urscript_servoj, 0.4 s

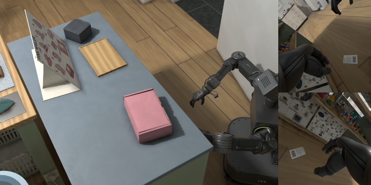R joints 65 67 -71 133 55 -65 44, 442 -179 364, 0 0 -100, 91 42 0, 51, tips 13 8 105, 20 71 106, 5 71 106, -8 34 55, -18 33 50. L joints 127 29 -148 110 -58 11 173, 504 90 365, -1 -1 -100, -57 82 0, 9, tips 13 -28 105, 18 -50 105, 3 -49 106, -10 -50 102, -23 -52 92. Torso joints 122. Base. Camera 454 1265 2089, 17 -64 -75, -98 -21 -5
servoj([1.1376, 1.1663, -1.2434, 2.3241, 0.9613, -1.1407, 0.7742]) # right
rq_move(95) # right
set_thumb([0.013, 0.008, 0.105]) # right
set_index([0.020, 0.071, 0.106]) # right
set_middle([0.005, 0.071, 0.106]) # right
set_ring([-0.008, 0.034, 0.055]) # right
set_little([-0.018, 0.033, 0.050]) # right
servoj([2.2148, 0.5036, -2.5808, 1.9128, -1.0188, 0.1905, 3.0206]) # left
rq_move(228) # left
set_thumb([0.013, -0.028, 0.105]) # left
set_index([0.018, -0.050, 0.105]) # left
set_middle([0.003, -0.049, 0.106]) # left
set_ring([-0.010, -0.050, 0.102]) # left
set_little([-0.023, -0.052, 0.092]) # left
set_torso([0.122])
set_base([0.000, 0.000, 0.0000])

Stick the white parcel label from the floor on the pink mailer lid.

servoj([1.1355, 1.1647, -1.2445, 2.3225, 0.9575, -1.1391, 0.7748]) # right
set_little([-0.017, 0.033, 0.049]) # right
servoj([2.2114, 0.5031, -2.5793, 1.9104, -1.0216, 0.1909, 3.0222]) # left
rq_move(227) # left
set_thumb([0.012, -0.028, 0.105]) # left
set_index([0.017, -0.050, 0.105]) # left
set_middle([0.004, -0.050, 0.105]) # left
set_torso([0.078])
set_base([0.000, 0.000, -0.0002])
